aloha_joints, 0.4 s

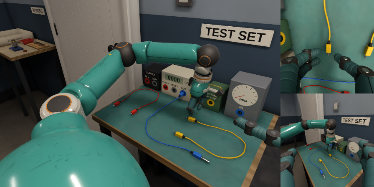R joints 43 67 40 137 117 -57 85, 384 -174 284, 40 91 -7, 92 -40 3, 126, tips 0 -75 146, 12 74 147, -12 74 147. L joints 127 55 -77 93 97 -100 80, 545 129 64, 6 16 -99, -97 -24 -10, 28, tips 0 23 146, 12 -22 147, -12 -22 147. Torso joints 339. Base. Camera 16 -255 514, 50 70 -51, 80 -60 -5
[2.217, 0.968, -1.349, 1.629, 1.691, -1.753, 1.400, 0.22, 0.000, 0.023, 0.146, 0.012, -0.022, 0.147, -0.012, -0.022, 0.147, 0.746, 1.162, 0.700, 2.382, 2.041, -0.998, 1.492, 1.00, 0.000, -0.075, 0.146, 0.012, 0.074, 0.147, -0.012, 0.074, 0.147, 0.339, 0.000, 0.000, 0.000]

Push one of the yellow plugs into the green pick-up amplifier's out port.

[2.184, 0.962, -1.387, 1.647, 1.665, -1.697, 1.430, 0.22, 0.000, 0.023, 0.146, 0.012, -0.022, 0.146, -0.012, -0.022, 0.147, 0.744, 1.160, 0.698, 2.383, 2.040, -0.998, 1.490, 1.00, 0.000, -0.075, 0.146, 0.012, 0.074, 0.147, -0.012, 0.074, 0.147, 0.340, 0.000, 0.000, 0.000]
